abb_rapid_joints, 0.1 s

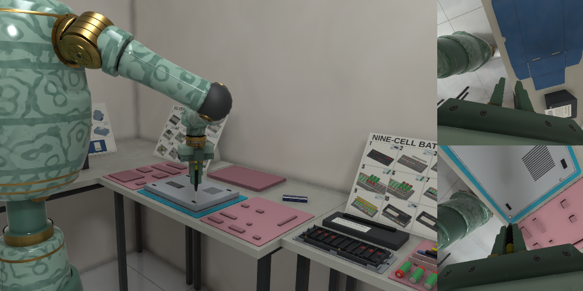R joints 42 57 -66 102 87 -90 -155, 389 -317 120, 1 1 -100, 71 -71 0, 12. L joints 42 90 -71 131 90 -79 18, 264 386 199, 1 0 -100, 76 64 1, 22. Torso joints 468. Base. Camera -633 -884 506, 88 42 -22, 43 -90 1
T_ROB_R: MoveAbsJ [42.1,57.1,-65.9,102.4,87.1,-90.4,-155.1], vmax, fine, tool0;
T_ROB_R: g_MoveTo 12.1;
T_ROB_L: MoveAbsJ [42.0,89.5,-71.3,130.7,89.7,-78.6,18.2], vmax, fine, tool0;
T_ROB_L: g_MoveTo 22.2;
Set_torso [467.5];
Set_base [0.0,0.0,0.0];

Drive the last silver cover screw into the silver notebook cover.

T_ROB_R: MoveAbsJ [42.1,57.0,-65.9,102.3,87.1,-90.4,-155.2], vmax, fine, tool0;
T_ROB_R: g_MoveTo 0.4;
Set_base [-0.1,0.0,0.0];
